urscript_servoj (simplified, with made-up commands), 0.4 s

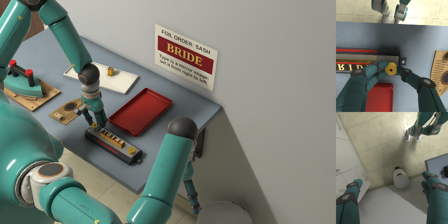R joints 100 113 -60 119 116 -100 -55, 351 -396 220, 0 0 -100, 0 100 0, 126, tips 0 -75 146, 12 74 147, -12 74 147. L joints 159 40 -145 127 -51 30 171, 370 114 55, 0 0 -100, -26 97 0, 16, tips 0 17 145, 12 -16 146, -12 -17 147. Torso joints 431. Base. Camera -139 -946 1207, 46 57 -68, 80 -61 3
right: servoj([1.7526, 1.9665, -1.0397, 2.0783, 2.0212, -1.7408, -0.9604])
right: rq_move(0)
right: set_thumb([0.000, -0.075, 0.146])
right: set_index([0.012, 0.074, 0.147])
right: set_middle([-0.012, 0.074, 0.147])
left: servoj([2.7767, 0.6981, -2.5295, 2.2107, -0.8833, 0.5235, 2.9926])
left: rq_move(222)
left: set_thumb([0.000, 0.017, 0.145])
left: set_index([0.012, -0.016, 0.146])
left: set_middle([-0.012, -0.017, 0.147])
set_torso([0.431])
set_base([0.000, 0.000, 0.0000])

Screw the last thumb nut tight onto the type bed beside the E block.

right: servoj([1.7534, 1.9666, -1.0389, 2.0782, 2.0217, -1.7417, -0.9603])
left: servoj([2.7808, 0.7024, -2.5274, 2.2118, -0.8785, 0.5307, 2.9885])
left: rq_move(252)
left: set_thumb([0.000, 0.006, 0.141])
left: set_index([0.012, -0.008, 0.144])
left: set_middle([-0.012, -0.008, 0.144])
